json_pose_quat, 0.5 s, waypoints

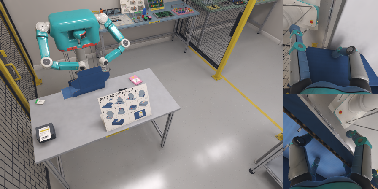R 341 -49 865, 1 1 -100, -6 100 1, 97, tips 0 -55 124, 56 0 123, 0 55 124, -54 0 123. L 367 105 867, 12 -25 -96, 51 85 -16, 29, tips 0 12 110, 89 0 115, 0 -30 113, -89 0 115. Base. Camera 1775 -200 2185, -59 33 -74, 44 90 5
{"right": {"position": [0.341, -0.049, 0.865], "rotation": [0.005, -0.031, 1.000, 0.003], "gripper": 0.097, "thumb": [0.000, -0.055, 0.124], "index": [0.056, 0.000, 0.123], "middle": [0.000, 0.055, 0.124], "ring": [-0.054, 0.000, 0.123]}, "left": {"position": [0.367, 0.105, 0.867], "rotation": [0.089, 0.254, 0.957, -0.107], "gripper": 0.029, "thumb": [0.000, 0.012, 0.110], "index": [0.089, 0.000, 0.115], "middle": [0.000, -0.030, 0.113], "ring": [-0.089, 0.000, 0.115]}, "base": [0.000, 0.000, 0.000]}

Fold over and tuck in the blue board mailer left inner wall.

{"right": {"position": [0.340, -0.054, 0.853], "rotation": [-0.007, -0.030, 1.000, -0.004], "gripper": 0.083, "index": [0.056, 0.000, 0.124], "middle": [0.000, 0.049, 0.125], "ring": [-0.052, 0.000, 0.124]}, "left": {"position": [0.368, 0.107, 0.860], "rotation": [0.064, 0.264, 0.962, -0.018], "gripper": 0.000, "thumb": [0.000, -0.004, 0.094], "index": [0.079, 0.000, 0.120], "middle": [0.000, -0.002, 0.099], "ring": [-0.085, 0.000, 0.118]}, "base": [0.000, 0.000, 0.001]}
